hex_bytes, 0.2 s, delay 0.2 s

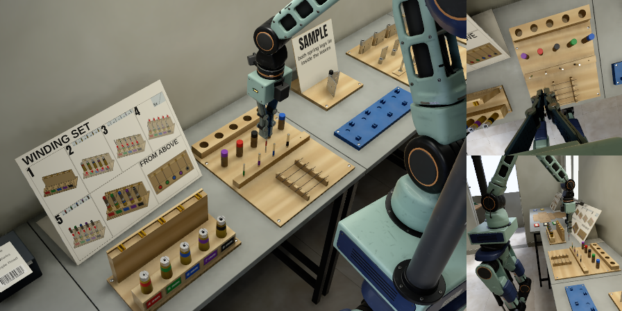R 92 862 979, 0 100 1, 73 -1 68, 3. Base. Camera 1049, 1 70 72, 100 -1 0

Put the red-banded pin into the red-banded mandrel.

7965B77E9800800800FFB800800800
